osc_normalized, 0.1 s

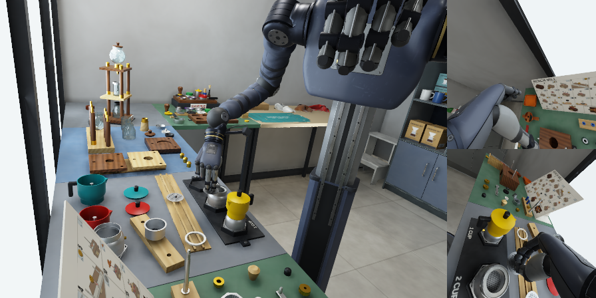R 221 -322 100, 0 0 -100, 92 39 0, 2, tips 15 38 124, 24 56 125, 6 54 125, -9 40 58, -21 40 53. L 629 40 537, 0 0 -100, -100 0 0, 96, tips 15 12 123, 21 -106 124, 4 -106 125, -13 -107 122, -28 -104 102. Base. Camera 949 86 538, -83 -43 -35, -50 86 11

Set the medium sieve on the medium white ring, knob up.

[-0.081, 0.006, -0.010, -0.001, -0.002, -0.007, 1.00, 0.000, 0.000, 0.000, 0.000, 0.000, 0.000, 0.000, 0.000, 0.000, -0.003, 0.005, -0.006, 0.000, 0.000, 0.000, 0.000, 0.000, 0.000, 0.000, 0.000, 0.000, -1.00, 0.000, 0.000, 0.000, 0.000, 0.000, 0.000, 0.000, 0.000, 0.000, 0.000, 0.000, 0.000, 0.000, 0.000, 0.000, 0.000, 0.000, 0.000]
